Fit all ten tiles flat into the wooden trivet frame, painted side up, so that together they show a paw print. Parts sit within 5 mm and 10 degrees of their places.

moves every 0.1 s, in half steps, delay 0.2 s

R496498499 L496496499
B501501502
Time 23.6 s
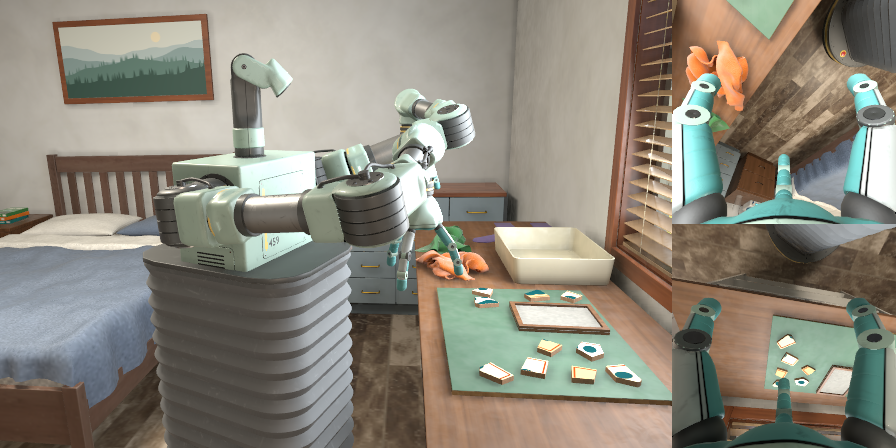C513 R539580492500600500547500588142t500418647i571541647m429541647e512535429 L554562637500600500453500412142t500582647i571459647m429459647e570515570

B502504509
L498498499 B504509519
B506515529
B509520538
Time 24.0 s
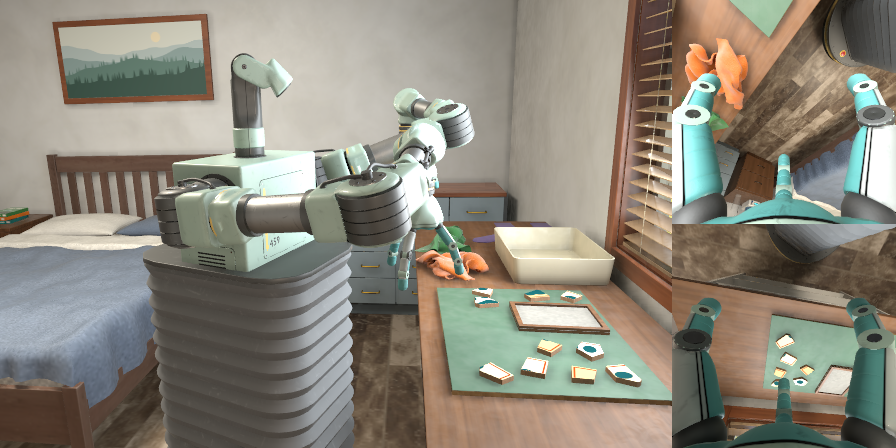C513 R540580494500600500545500589142t500418647i571541647m429541647e513535430 L553562639500600500454500411142t500582647i571459647m429459647e570515572

B510524547
B512527556
B513531563
B515535570
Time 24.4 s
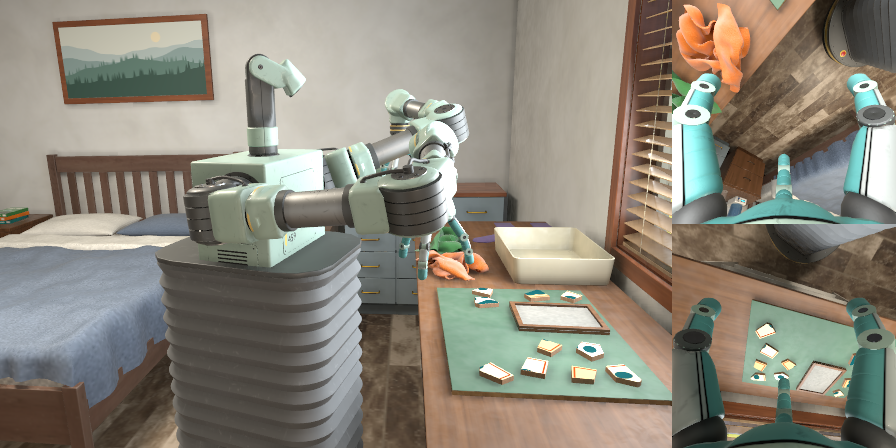C513 R550580510500600500535500594142t500418647i571541647m429541647e529535442 L547562656500600500465500406142t500582647i571459647m429459647e571515589

B515538576
B516540581
B516542584
B517544586
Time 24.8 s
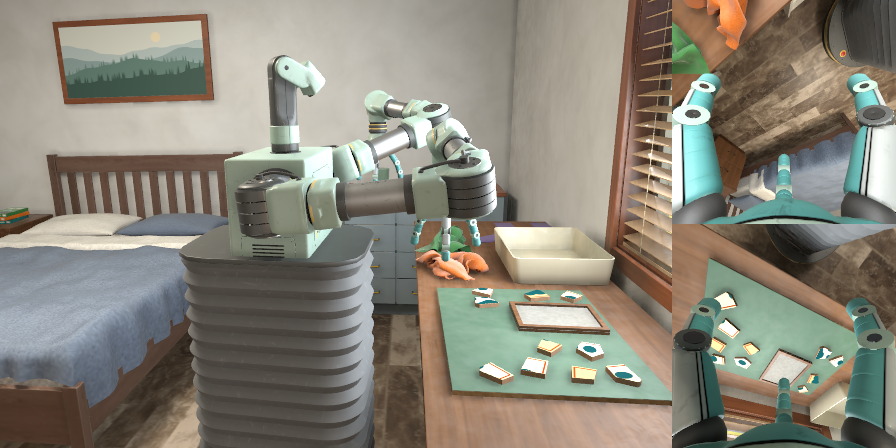C513 R563580541500600500516500599142t500418647i571541647m429541647e554534468 L531562683500600500484500401142t500582647i571459647m429459647e568515620

B517545588
B517545589
B517544588
B517543585
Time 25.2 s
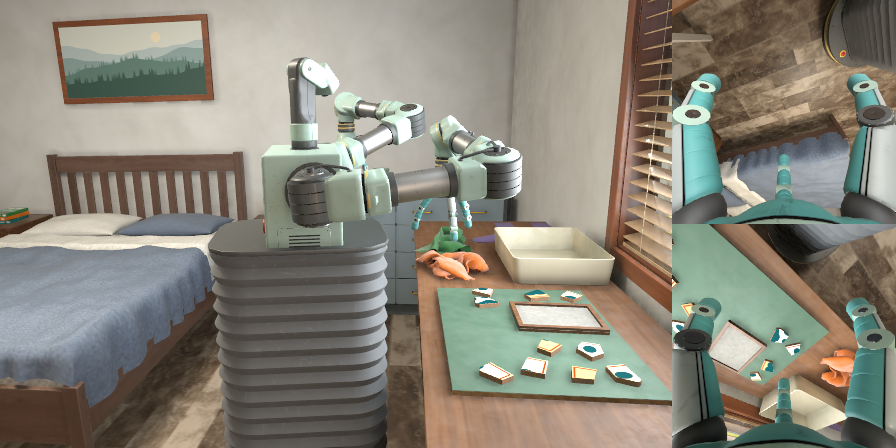C513 R570580581500600500491500600142t500418647i571541647m429541647e579534508 L505562711500600500508500400142t500582647i571459647m429459647e556515659

B517541582
B516539578
B514536573
B513533566
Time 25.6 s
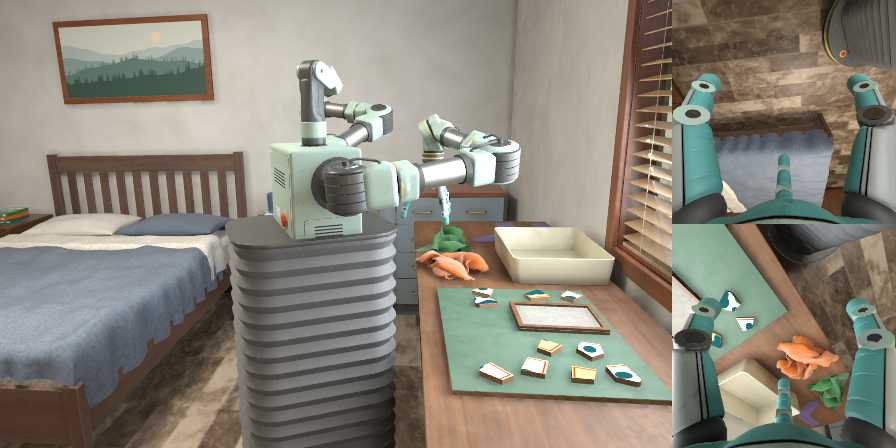C513 R567580620500600500468500595142t500418647i571541647m429541647e593534552 L473563732500600500532500405142t500582647i571459647m429459647e534514693

B512530559
B511526552
B509521543
B508516534
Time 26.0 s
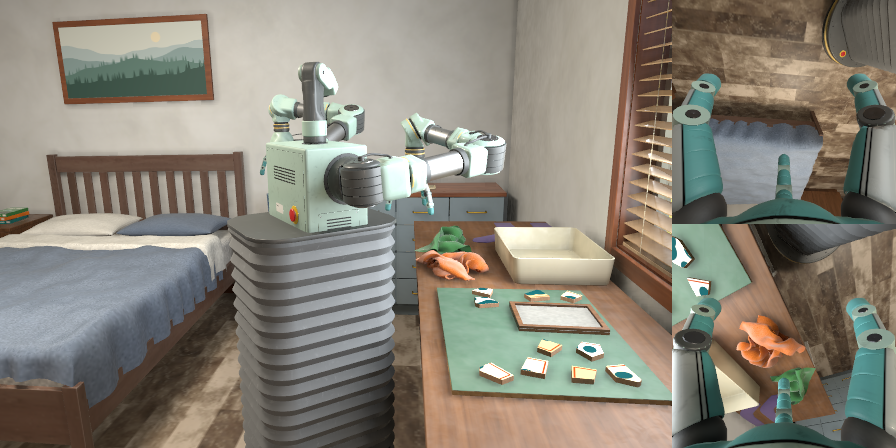C513 R558580649500600500452500587142t500418647i571541647m429541647e597534588 L446562742500600500548500412142t500582647i571459647m429459647e512514716

B506512524
B503507514
hold
hold
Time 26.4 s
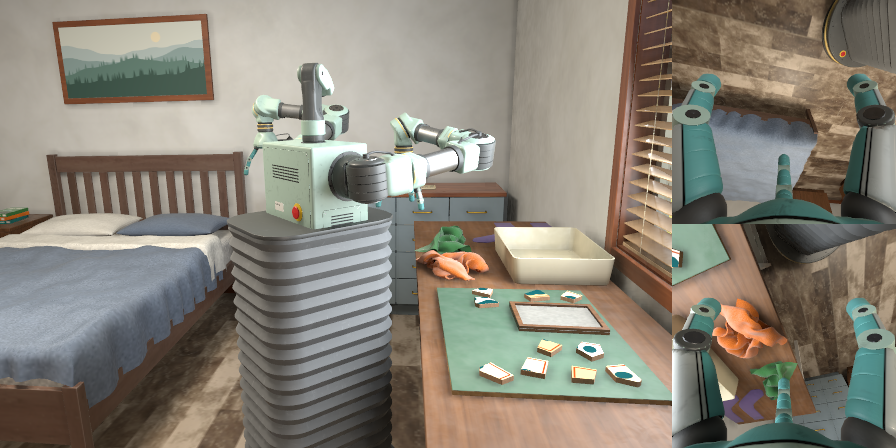C513 R552580663500600500444500583142t500418647i571541647m429541647e596535608 L432562745500600500556500417142t500582647i571459647m429459647e499514726

hold
hold
hold
hold
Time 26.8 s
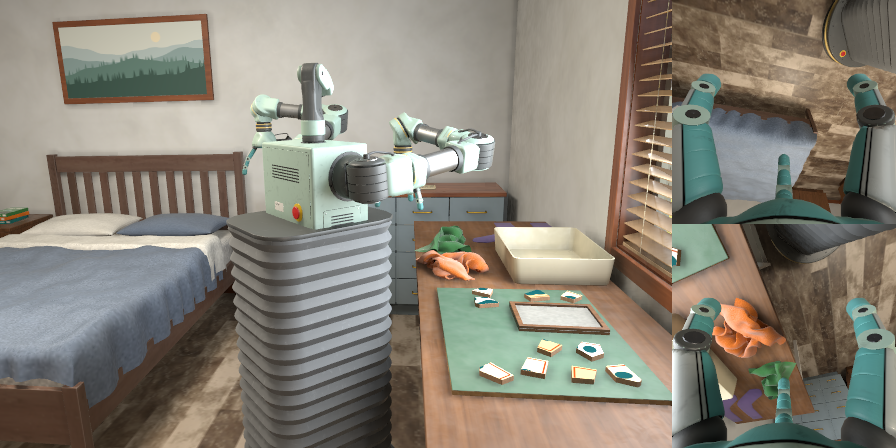C513 R552580663500600500444500583142t500418647i571541647m429541647e596535609 L432562744500600500556500417142t500582647i571459647m429459647e498514727

hold
hold
hold
R508502477t500507500i494497500m506497500
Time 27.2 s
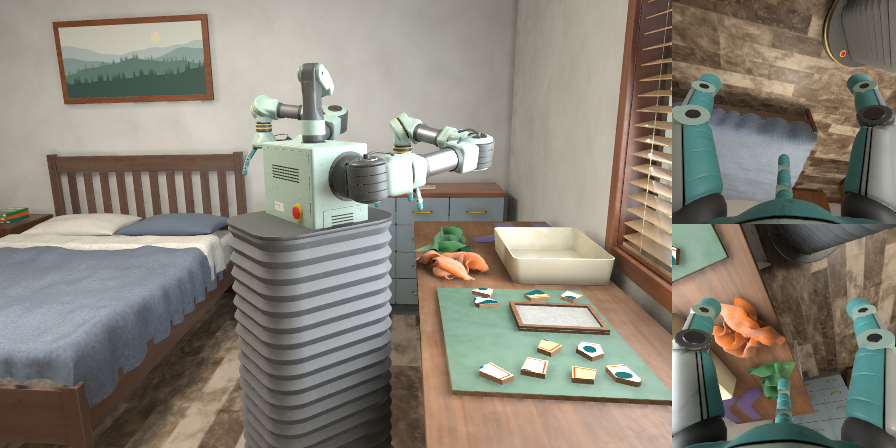C513 R552580663500600500444500583142t500418647i571541647m429541647e595535610 L431563745500600500556500417142t500582647i571459647m429459647e498515727

R518508457500502500500t500512500i490494500m510494500
R535518416500504500500t500511500i490494500m510494500
R551524383500506500500t500509499i491495499m509495499
R562530357500508500500t500506500i491495500m509495500
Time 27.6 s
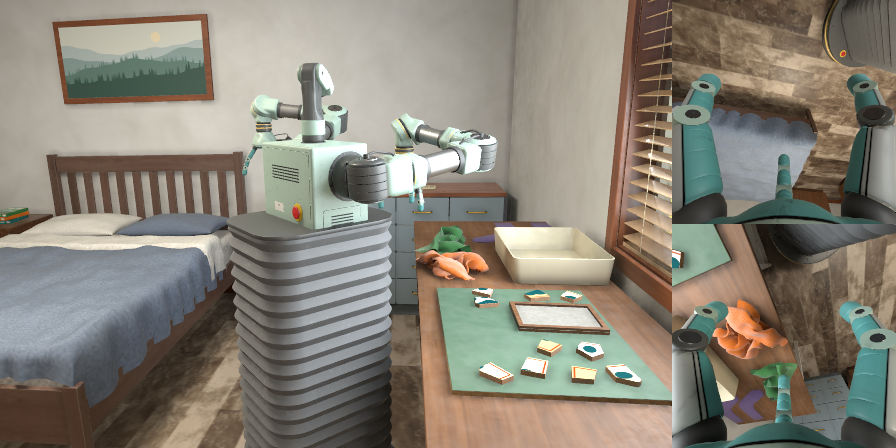C513 R554581660500600500444500583129t500428647i563536647m437536647e597535608 L431562745500600500556500417142t500582647i571459647m429459647e498515727

R566532348500508500500t500505500i490494500m510494500
R567532346500508500500t500505500i490494500m510494500
R566532348500508500500t500507500i490494500m510494500
R566532350498508499500t500508500i490494500m510494500
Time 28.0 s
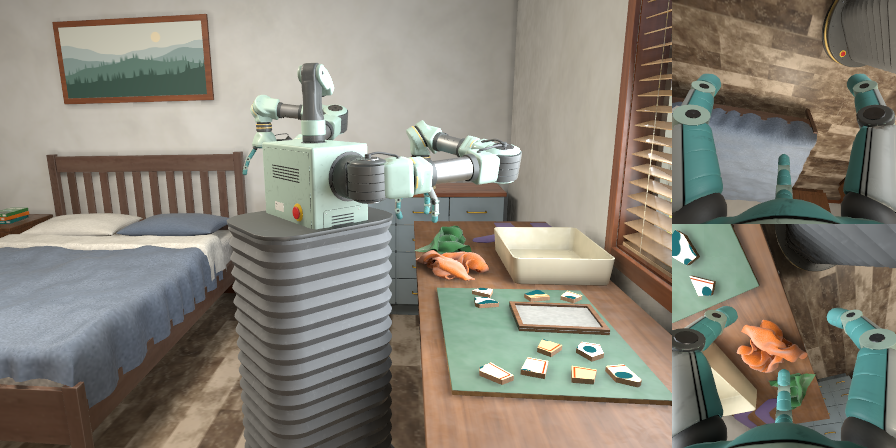C513 R564586638500600501448500585106t500436647i551530647m449530647e606540587 L432562745500600500556500417142t500582647i571459647m429459647e498515727

R564532349498508499500t500508500i490494500m510494500
R564532348498508499500t500508500i491495500m509495500
R566532348500508500500t500509500i496498500m504498500
R566534348500508500500t500509500i497498500m503498500
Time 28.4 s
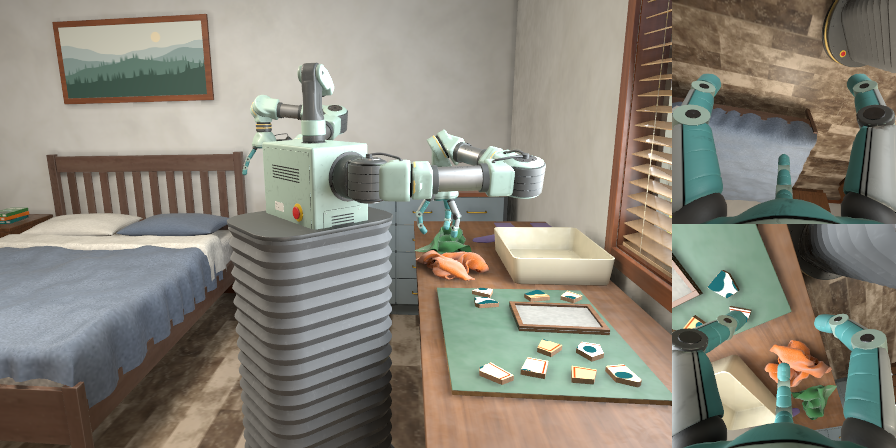C513 R576591613500600500452500587081t500446647i539523647m461523647e610545557 L432562745500600500556500417142t500582647i571459647m429459647e497515727

R566532348500508500500t500503500 L499498498
R566532348498508499500t500503500i493496499m507496499
R566532348498510499500t500503500i499500500m501499500
R566532350498510499500t500505500
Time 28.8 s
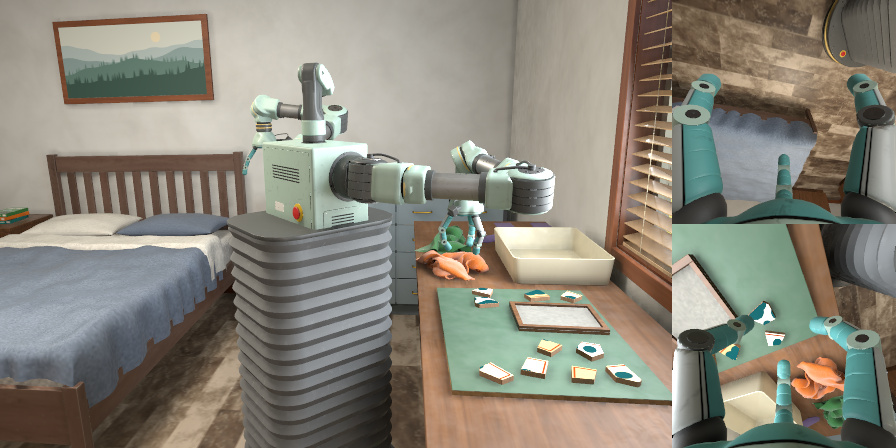C513 R587597589500600501455499590070t500454647i535520647m465520647e603547524 L432562744500600500556500417142t500582647i571459647m429459647e497515727

R566532350498510499500t500501500i501500500m500501500
R566532350501508498500t500503500i501500500m499501500
R566532350501508498500
R566532348501508498500
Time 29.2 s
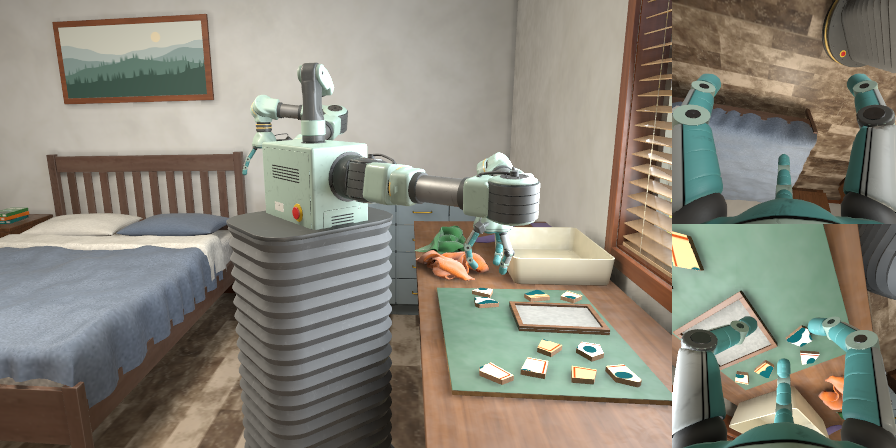C513 R599603564499600500460499592065t500457647i534520647m466520647e585546498 L432562744500600500556500417142t500582647i571459647m429459647e497515727

R566532350498508499500
R563530353498508499500e442490461
R558528364499506498500e455496473
R546522392499506498500
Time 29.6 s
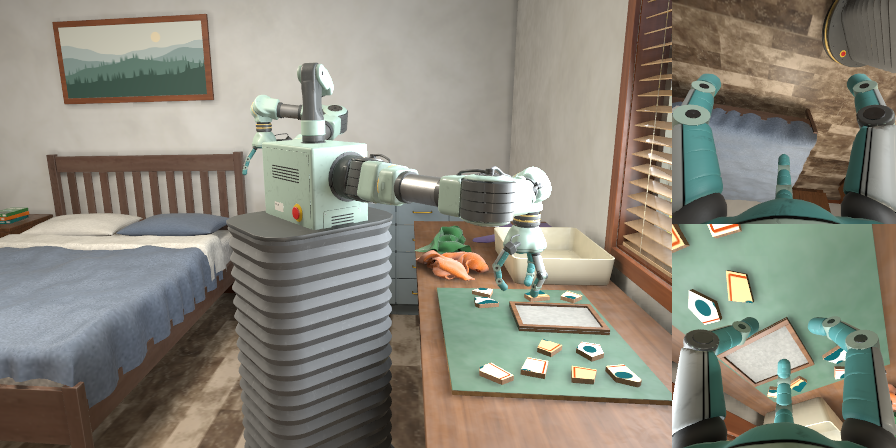C513 R610609540499600501465499593064t500459647i534520647m466520647e569544484 L432562744500600500556500417142t500582647i571459647m429459647e498515727

R531514425
R515506461
hold
hold
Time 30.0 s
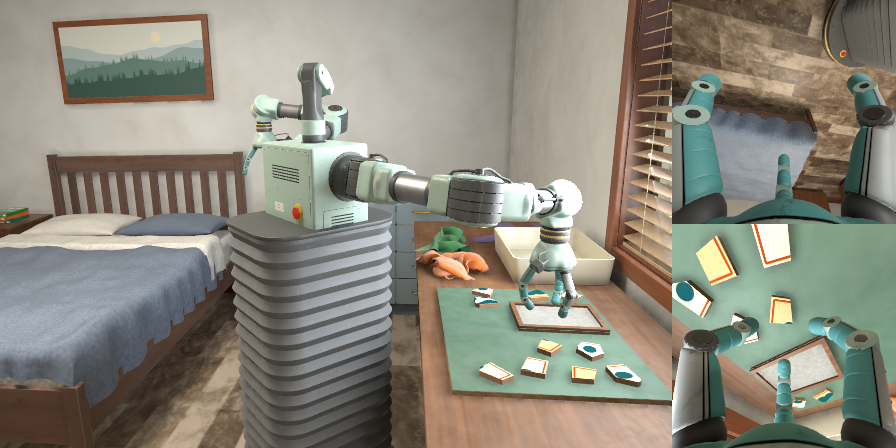C513 R618613522500600500467500595064t500459647i534520647m466520647e562543480 L432562744500600500556500417142t500582647i571459647m429459647e498515727

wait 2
R498498499
R499518502
R501554504
R500582508
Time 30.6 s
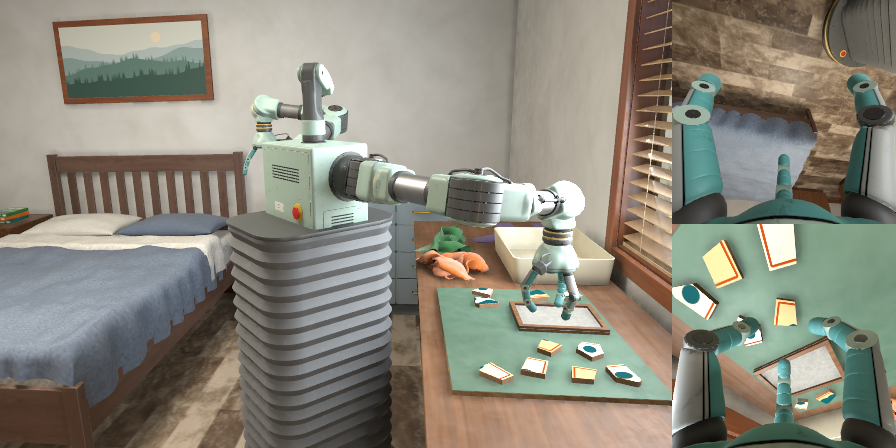C513 R619613521500600500467500595064t500459647i534520647m466520647e562543480 L432562744500600500556500417142t500582647i571459647m429459647e498515727

R500592508
R500574506
R499544504
hold
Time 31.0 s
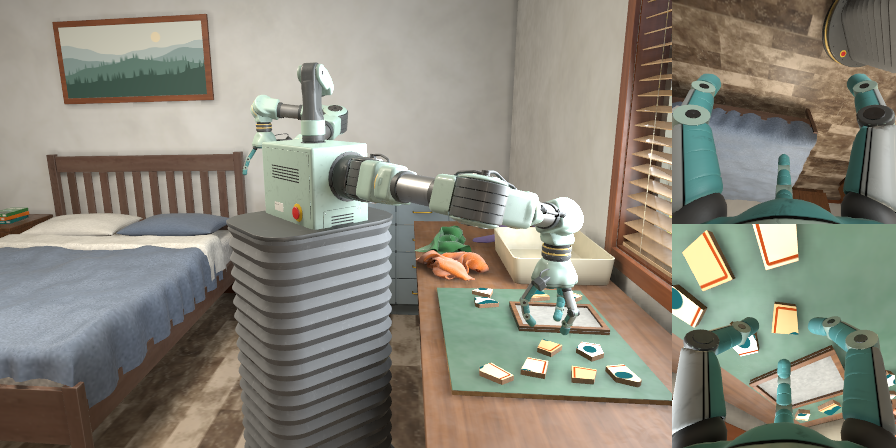C513 R619624522500600500467500595064t500460647i534520647m466520647e565544482 L432562744500600500556500417142t500582647i571459647m429459647e498515727

hold
R496498501500498500500
hold
R498498499
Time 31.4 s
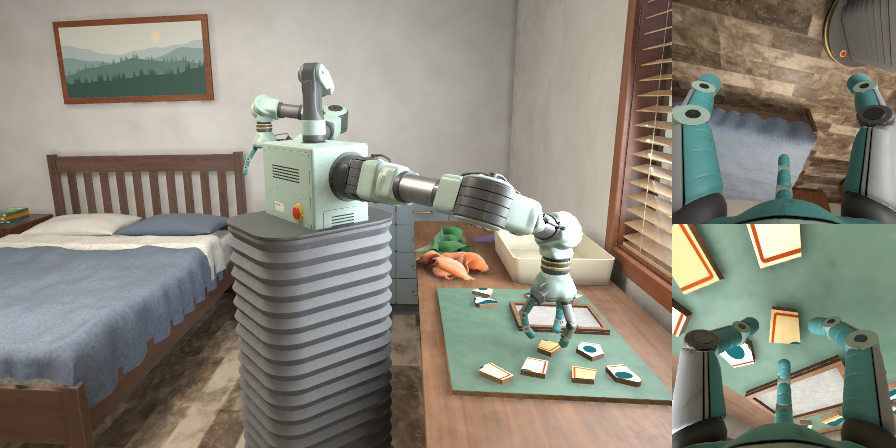C513 R619630523500600500468500595064t500460647i534520647m466520647e567545483 L432562744500600500556500417142t500582647i571459647m429459647e498515727

hold
R498500499t500505500i496498500m504498500
R498516499m504497500
R498532499t500506500i495498500m504497500
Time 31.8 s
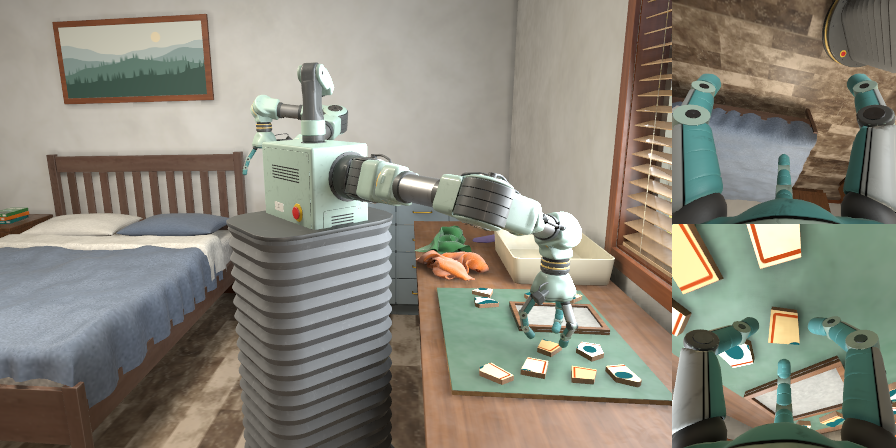C513 R619630523500600500467500594064t500460647i534520647m466520647e567545483 L432562744500600500556500417142t500582647i571459647m429459647e498515727

R498536499500502500500t500506500i495498500m504497500
R500526500t500506500i496497500m504498500
R498514499t500506500i496497500m505498500
Rt500506500i496497500m504498500
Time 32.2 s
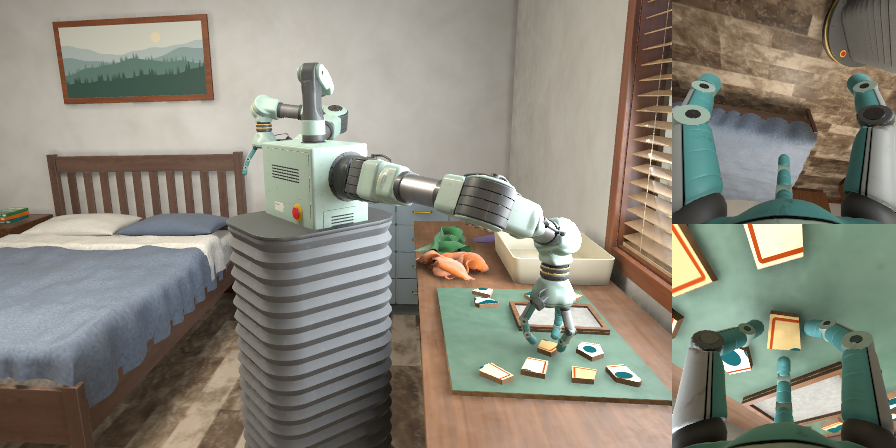C513 R619634523500600500467500594052t500467647i529517647m470517647e568545484 L432562744500600500556500417142t500582647i571459647m429459647e498515727

Rt500506500i496498500m504497500
Rt500500499i500500499m504497500
Rt500503499i497498499m502499499
Rt500507497i493495497m506497497
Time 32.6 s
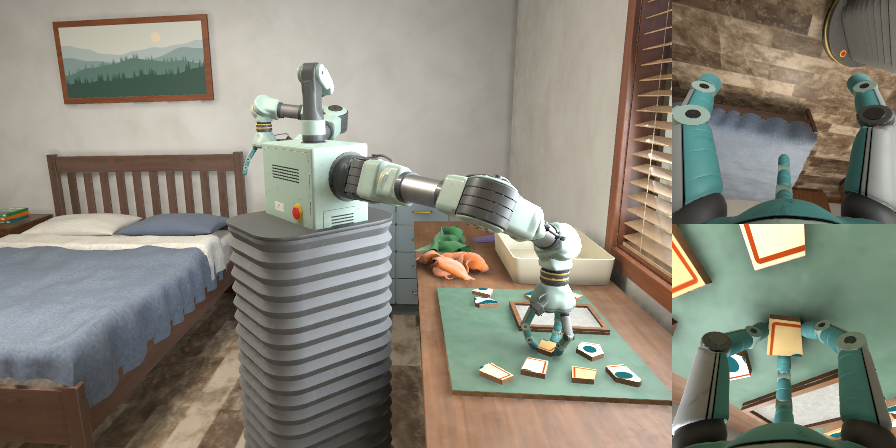C513 R619636523500600500468500595042t500472647i526515647m475514647e569546484 L432562744500600500556500417142t500582647i571459647m429459647e498515727

Ri492495497m506497497
Rt500507497i491494497m507496497
Rt500507498
hold
R498494501
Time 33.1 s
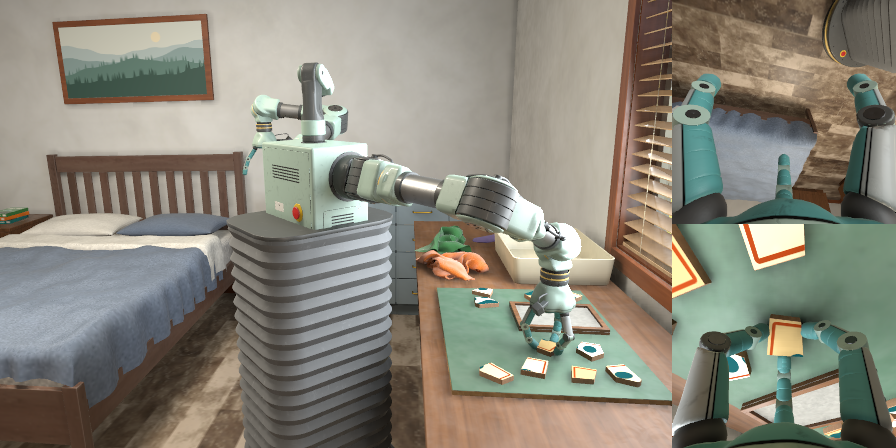C513 R619636523500600500468500595040t500473646i525515646m476514646e569546484 L432562744500600500556500417142t500582647i571459647m429459647e498515727

hold
hold
R498494499
hold
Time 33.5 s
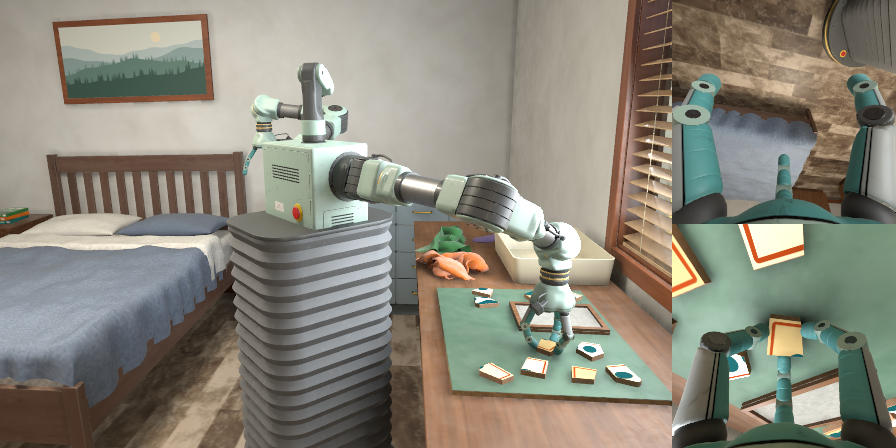C513 R619636523500600500468500595040t500473647i525515646m476514646e569546484 L432562744500600500556500417142t500582647i571459647m429459647e498515727

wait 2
Rt500503499i496497499m503498499
R498496499t500499500i499500500m501500500
Rt500498500i501501500m499501500
R498494499t500498500i502501500m498501500
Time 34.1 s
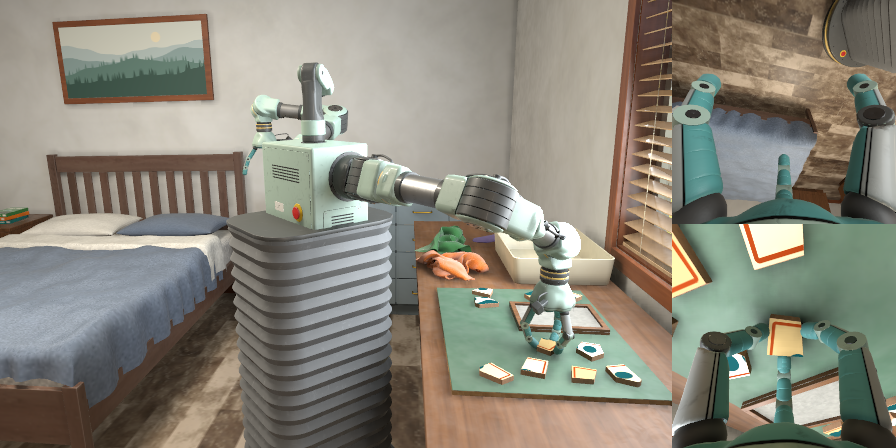C513 R619636523500600500468500595040t500473647i525515646m476514646e569546484 L432562744500600500556500417142t500582647i571459647m429459647e498515727

R498490499t500497500i503502500m496502500
R498478499t500492500i507504500m493504500
R496444499t500486500i511506500m488507500
R496412499
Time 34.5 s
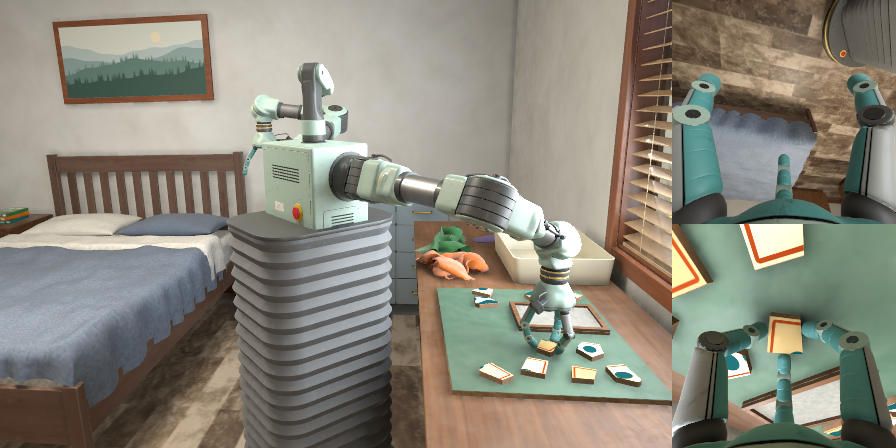C513 R619635523500600500468500595046t500470647i528516647m474515646e569545484 L432562744500600500556500417142t500582647i571459647m429459647e498515727

R496416499
hold
Rt500499500
hold
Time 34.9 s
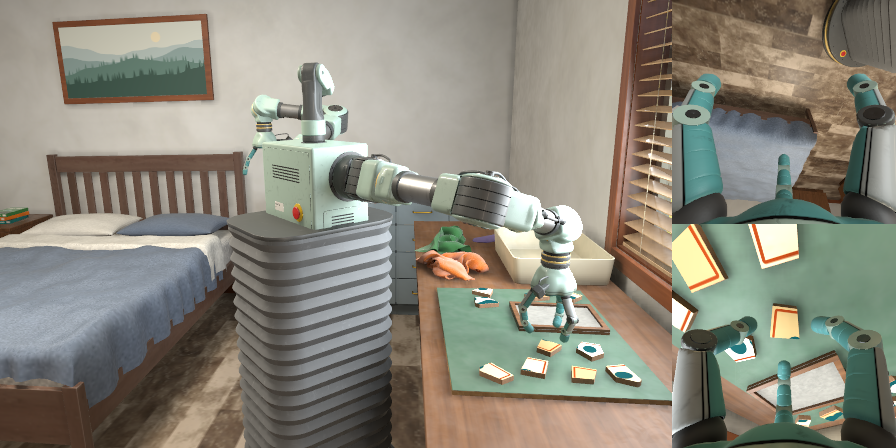C513 R619625523500600500468500595071t500457647i537522647m463522646e565544482 L432562744500600500556500417142t500582647i571459647m429459647e498515727

hold
hold
hold
R498524501t500504500i497498500m503498501
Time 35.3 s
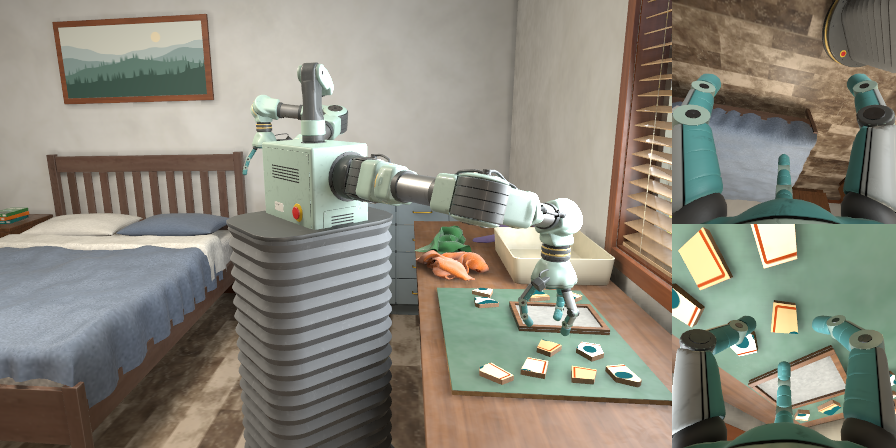C513 R619622523500600500468500595072t500456647i538522647m462522646e565543482 L432562744500600500556500417142t500582647i571459647m429459647e498515727

R498548501500498500500t500504499i496497499m504498500
R498550501t500503500i497498500m502498500
Rt500503499i496498499m503498499
Rt500500501i500500501m500499500
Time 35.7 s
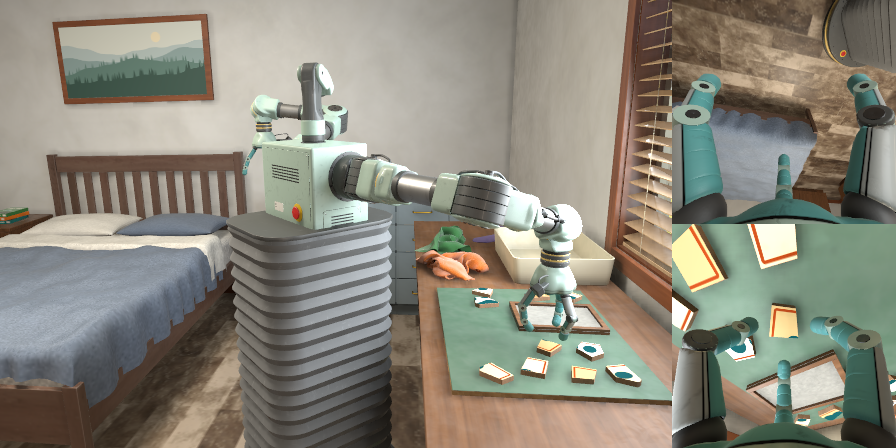C513 R619627523500600500467500594066t500460646i535520646m465521647e566544482 L432562744500600500556500417142t500582647i571459647m429459647e498515727

hold
Rt500499500i501500500
hold
R498508499t500506500i495497500m504498501
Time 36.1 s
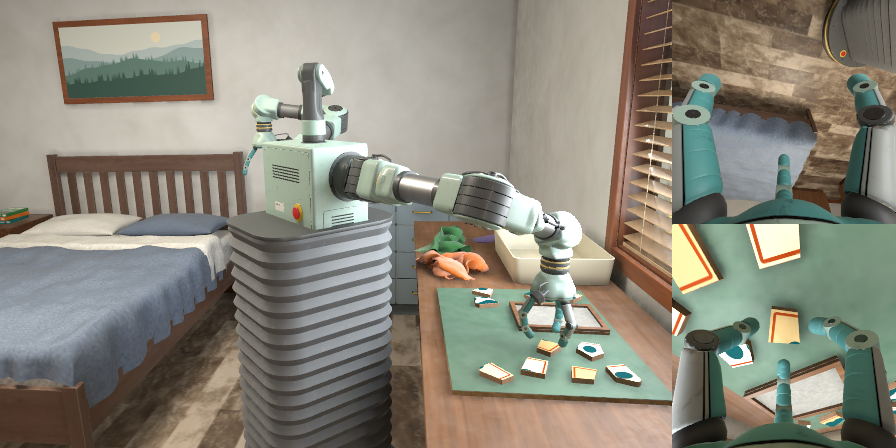C513 R619630523500600500467500594065t500460647i535520647m465520646e567544483 L432562744500600500556500417142t500582647i571459647m429459647e498515727

R496526499501502498500t500505500m504498500
R496538499t500505500m505498500
R496534499t500505500i495498500m505498500
R498520499t500505500i495497500m505498500
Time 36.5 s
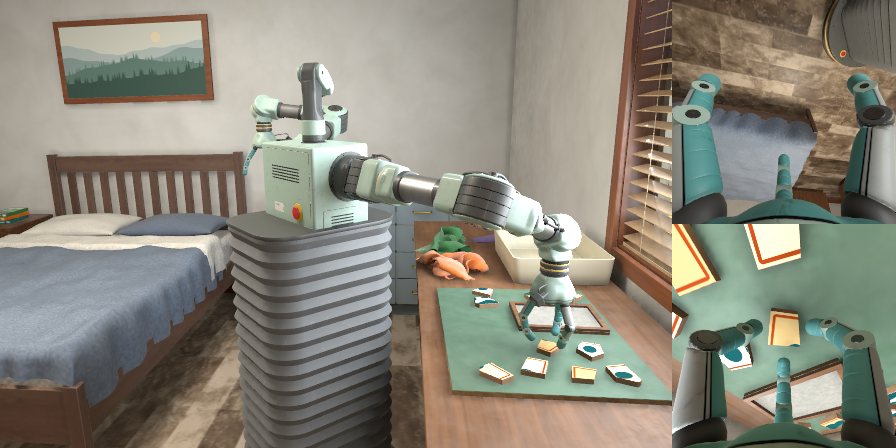C513 R619632523500600500467500594056t500464647i531518647m468518647e567544483 L432562744500600500556500417142t500582647i571459647m429459647e498515727

Rt500505500i495497500m504497500
Rt500505500i495497500m504497500
Rt500505500i495497500m504497500
Rt500499500i499500500m505497500
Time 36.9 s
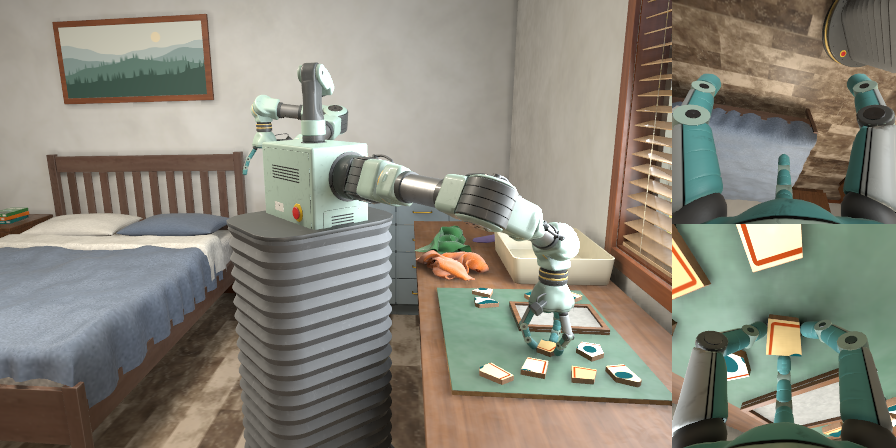C513 R619636523500600500468500595045t500470647i526515647m473515647e568545484 L432562744500600500556500417142t500582647i571459647m429459647e498515727

Rt500503499i495497498m504498499
R498498499t500507497i491495496m508496496
Rt500506498i494496498m504498498
R498496499i495496498
R498484499i494495498m505497499
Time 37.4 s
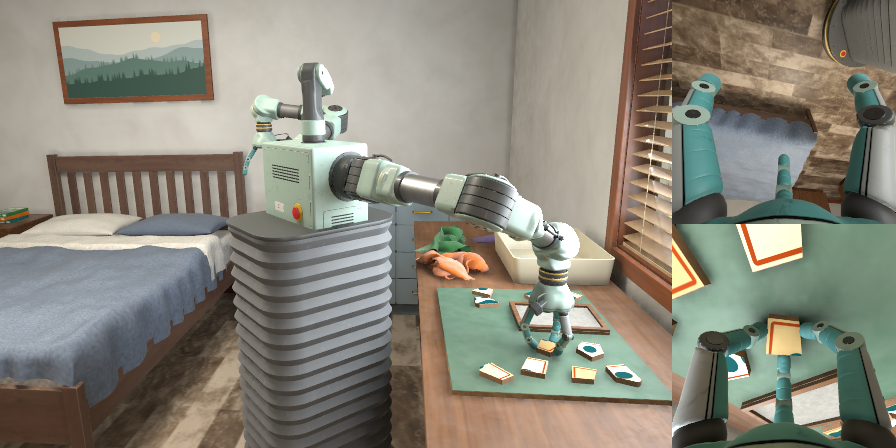C513 R619636523501600500468500595041t500471647i524514647m476514647e568545484 L432562744500600500556500417142t500582647i571459647m429459647e498515727

R498472501500496500500t500506498i493495497m506497498
R500466508500482500500i493494497m507496497
R499470518500462500500
R503474536500428500500m506496498
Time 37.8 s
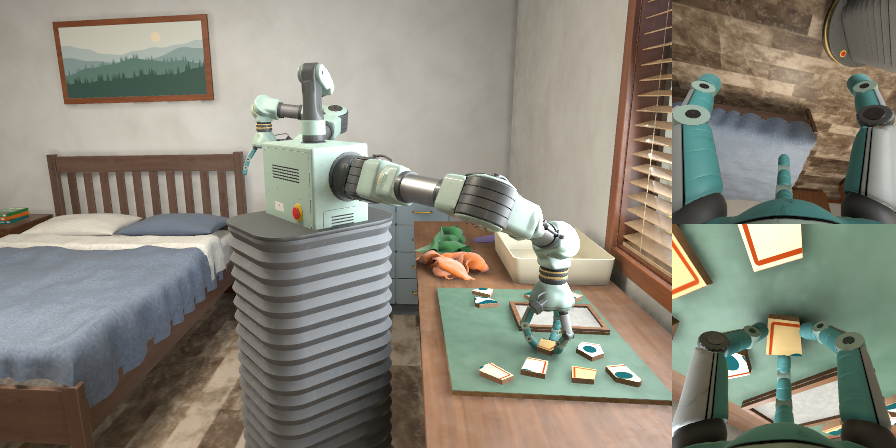C513 R619634523501600500467500594041t500472646i524514647m476514647e568545483 L432562744500600500556500417142t500582647i571459647m429459647e498515727

R502480552500394500500t500507498
R506482562500372500500
R505484566500362500500
R504486568500360500500
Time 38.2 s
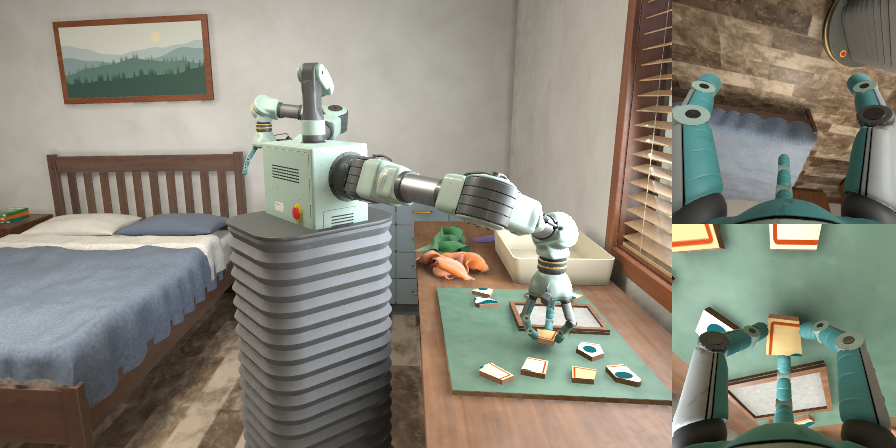C513 R619630527500600500438500579040t500472646i524514647m476514646e569545484 L432562744500600500556500417142t500582647i571459647m429459647e498515727

R504486568500360500500
R506488568501360498500
R507488566501360498500
R507490566501358498500e542512536 Le502502499
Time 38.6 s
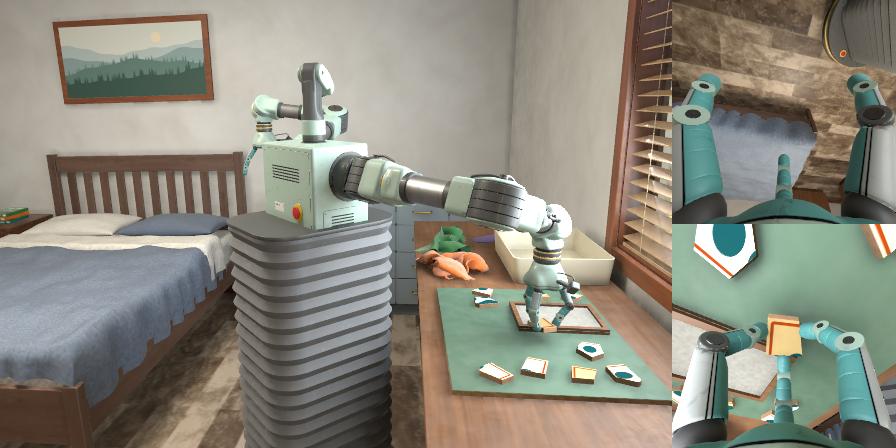C513 R620628538500600500401500512040t500472646i524514647m476514646e575547488 L432562744500600500556500417142t500582647i571459647m429459647e498515727

R505492566500360500500e543508539
R507492566500360500500
R505494566500360500500
R505496566501358498500
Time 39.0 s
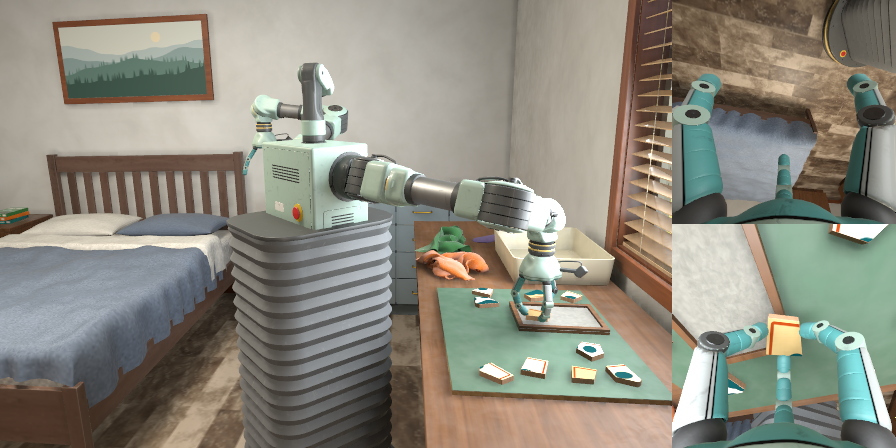C513 R621627549500600501423500437040t500472646i524514647m476514646e581549494 L432562744500600500556500417142t500582647i571459647m429459647e498515727

R505496566501358498500
R505498566501360498500
R507498566500360500500
R505500564500364500500e543496555
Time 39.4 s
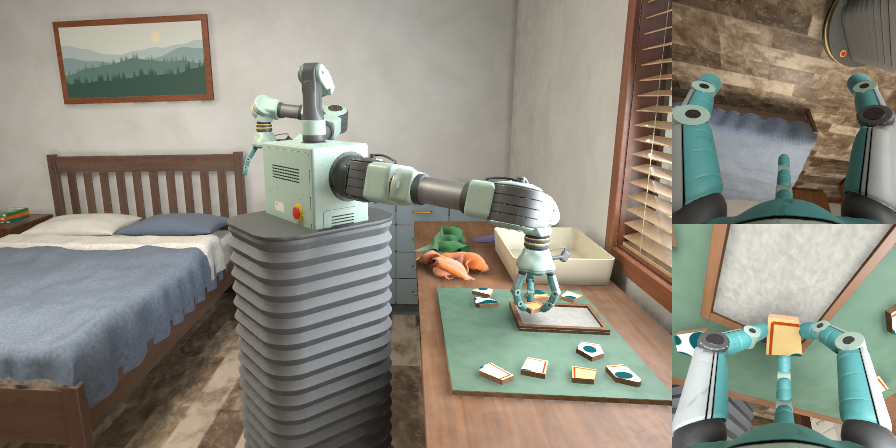C513 R622627560500600501492501400040t500472646i524514647m476514646e588550501 L432562745500600500556500417142t500582647i571459647m429459647e498515727

R506502562500372500500
R503506549501398498500
R501508534501430498500
R500506516501462498500
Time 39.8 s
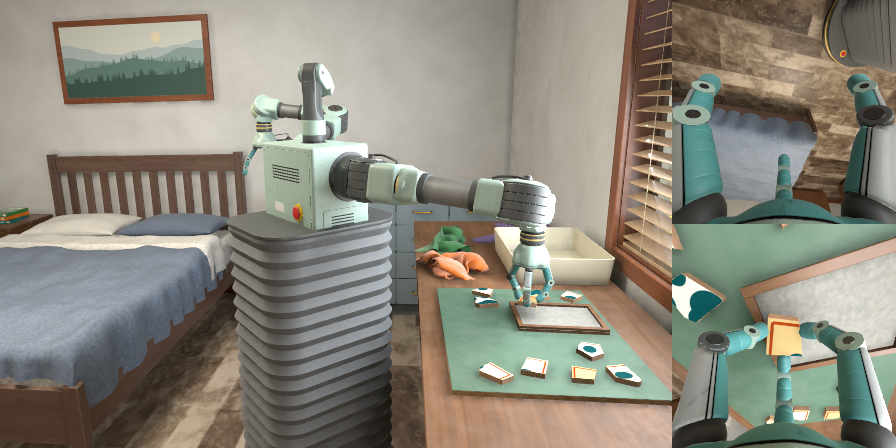C513 R624627571500600500564500423040t500472646i524514647m476514646e594550509 L432562744500600500556500417142t500582647i571459647m429459647e498515727

hold
R498500499500494500500
Ri493493497m505496498
hold
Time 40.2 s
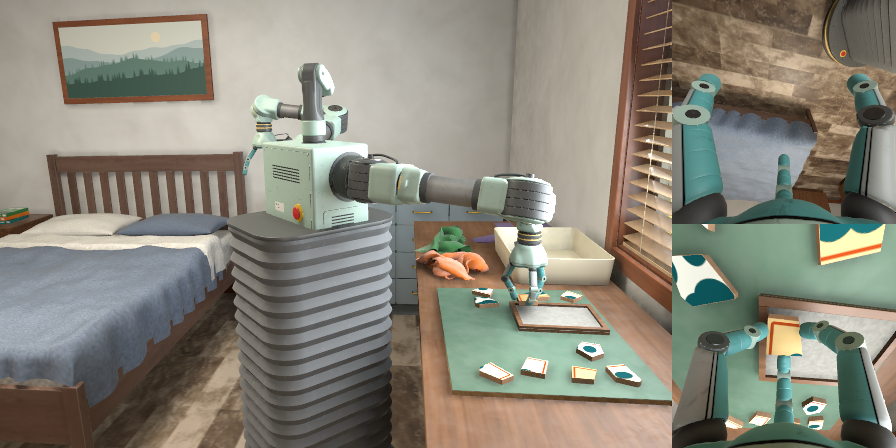C513 R624629576500600500585500447040t500472646i524514647m476514646e597550513 L432562745500600500556500417142t500582647i571459647m429459647e497515727

hold
R498502499499502502500
R499508498
R499516498501502502500
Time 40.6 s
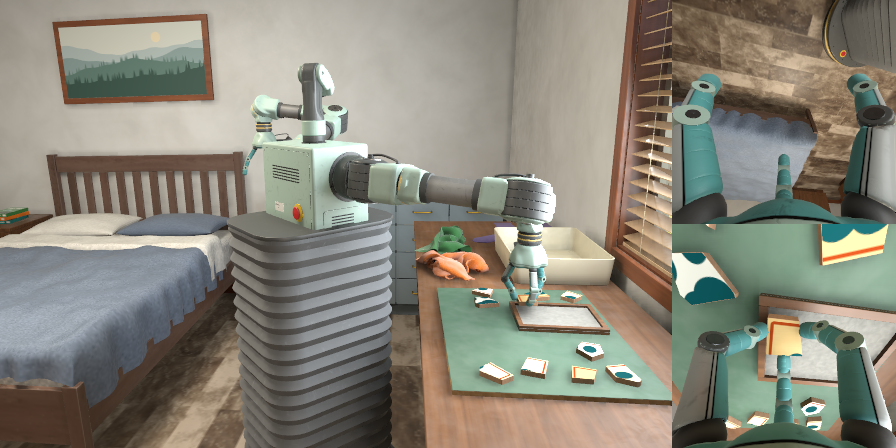C513 R624629576500600500585500448040t500471647i524513647m476514646e597551513 L432562745500600500556500417142t500582647i571459647m429459647e497515727

R499520498
R498516499
R498508501
R497502503
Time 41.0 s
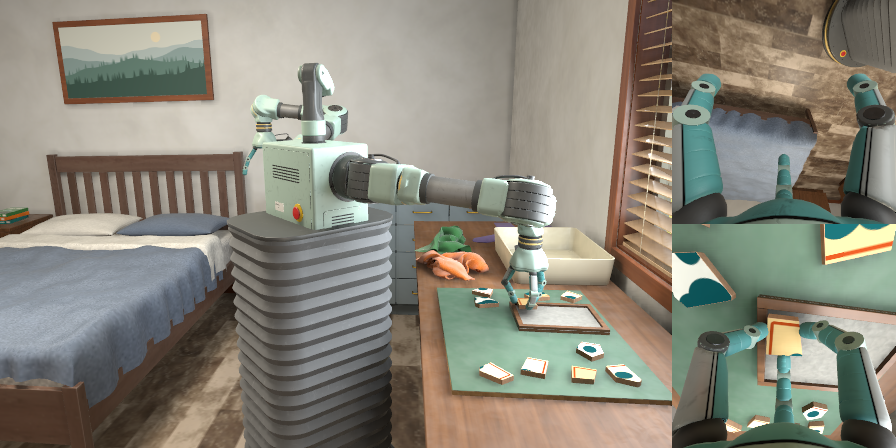C513 R624632575499600501585501447040t500471647i524513647m476514646e597552513 L432562745500600500556500417142t500582647i571459647m429459647e497515727

R497498503
hold
hold
Rm504496499
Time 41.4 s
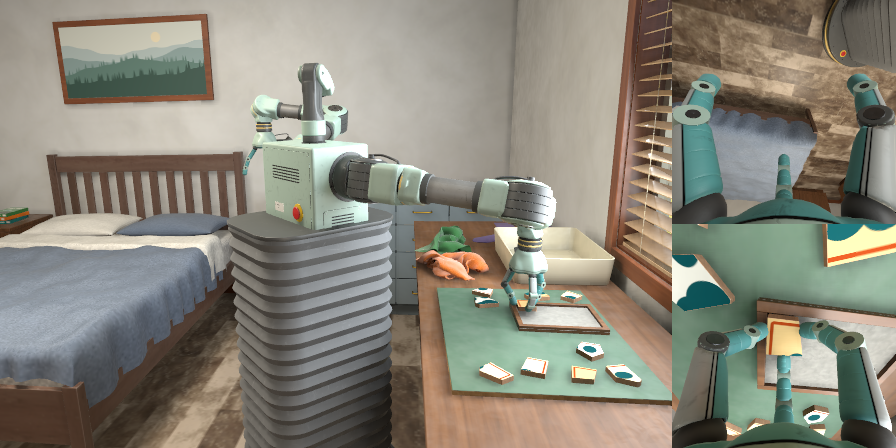C513 R624633576499600501585501447040t500471647i524513647m476514646e597552514 L432562745500600500556500417142t500582647i571459647m429459647e497515727

hold
hold
R498496499t500503499i496497499m502498499
Rt500501500i500500501m500500499
Rt500499500i501501500m499501500
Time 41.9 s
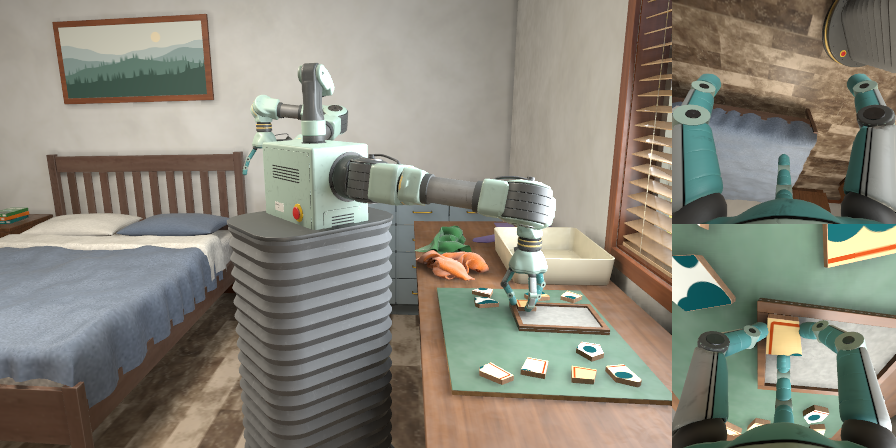C513 R624633576499600501585501447040t500471647i524513647m475513647e597552514 L432562745500600500556500417142t500582647i571459647m429459647e497515727

R498494499t500497500i502501500m498502500
R498490499t500496500i503501499m497502500
R496484501t500492500i507504500m493504500
R490476514500506500500t500491500i509505500m492505500
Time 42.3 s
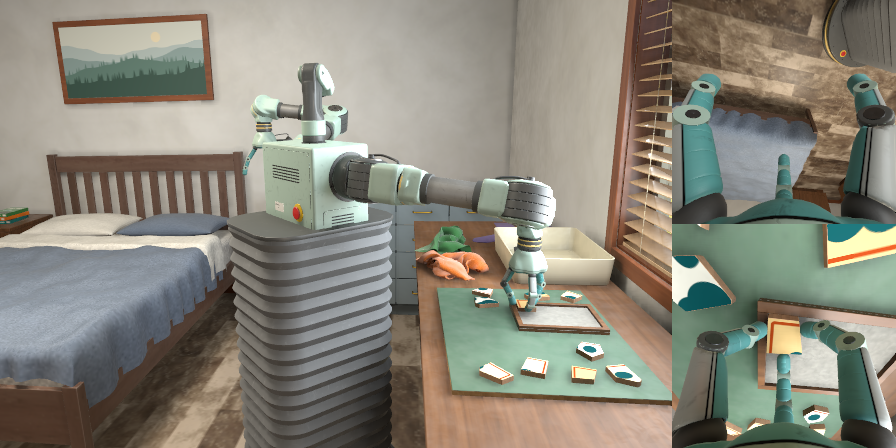C513 R624633576499600501585501447044t500470647i526515647m474514646e597552514 L432562745500600500556500417142t500582647i571459647m429459647e497515727

R483470531500514500500m493504500
R469470562498528499500
R454474591498538499500
R445482611498546499500
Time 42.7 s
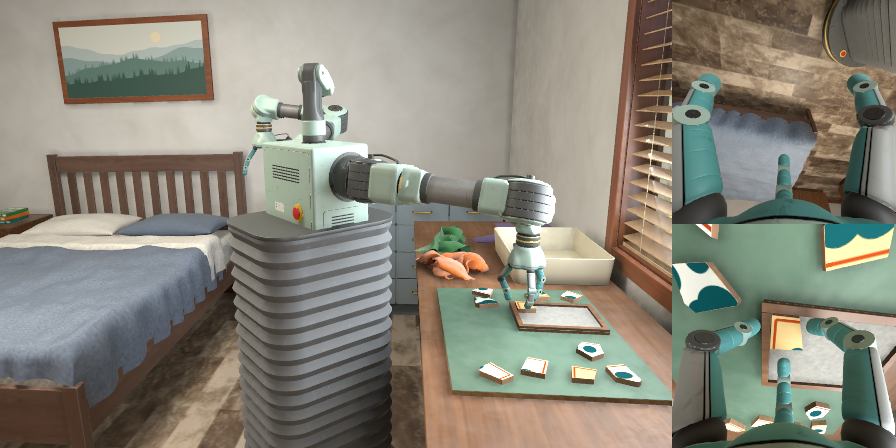C513 R623630578499600501583501445062t500460647i534519647m467519647e597551514 L432562744500600500556500417142t500582647i571459647m429459647e497515727

R443488619500550500500
R444496615501550498500
R446502608501548498500
R457512584501538498500
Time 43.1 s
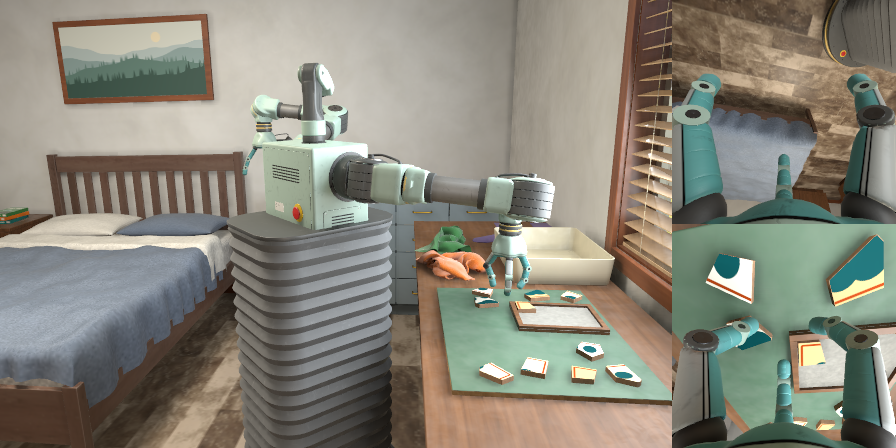C513 R615626594499600500568500427065t500459647i535520647m465520646e603553526 L432562745500600500556500417142t500582647i571459647m429459647e498515727

R470520558500526500500
R484518529
hold
hold
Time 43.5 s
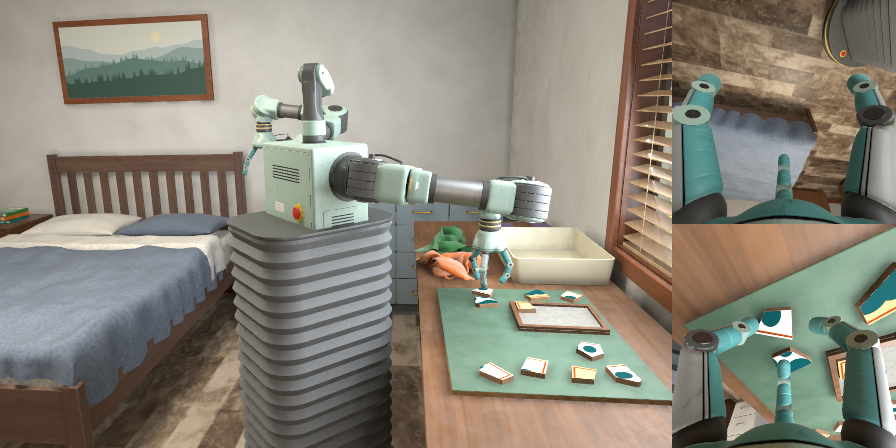C513 R607628609500600500549500413065t500459647i535520647m465520646e607557540 L432563745500600500556500417142t500582647i571459647m429459647e497515727

R499498498
hold
hold
hold
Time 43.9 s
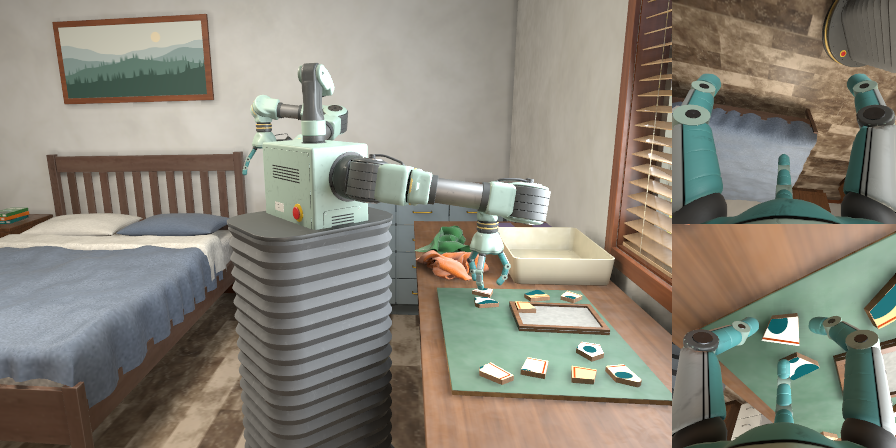C513 R607629611500600500547500412065t500459647i535520647m465520646e607558542 L432562745500600500556500417142t500582647i571459647m429459647e497515727

hold
hold
R499498496
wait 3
R498518499t500505500i496498500m504498500
R500534500500502500500i495497500
